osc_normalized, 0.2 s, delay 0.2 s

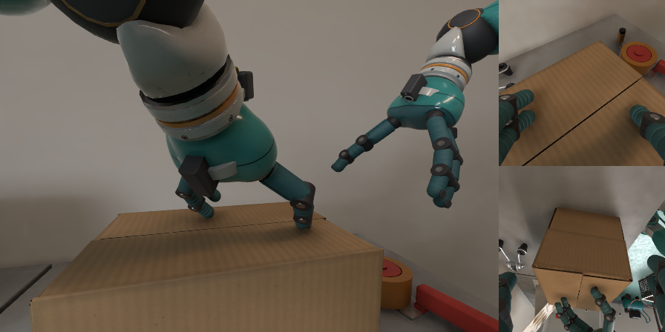R 393 -357 245, 14 55 -82, -99 8 -12, 126, tips 0 -77 145, 12 74 146, -12 76 146. L 428 -174 212, 52 -54 -66, -77 -64 -7, 98, tips 0 58 145, 12 -57 147, -12 -57 147. Base. Camera 188 -43 287, 88 -47 -9, -47 -88 0

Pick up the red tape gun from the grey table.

[0.014, -0.065, -0.052, -0.112, -0.104, 0.160, -0.70, 0.000, 0.010, -0.006, 0.000, -0.045, -0.007, 0.000, -0.043, -0.003, 0.000, 0.000, 0.000, 0.000, 0.000, 0.000, -0.50, 0.000, 0.000, 0.000, 0.000, 0.000, 0.000, 0.000, 0.000, 0.000, 0.000, 0.000, 0.000]
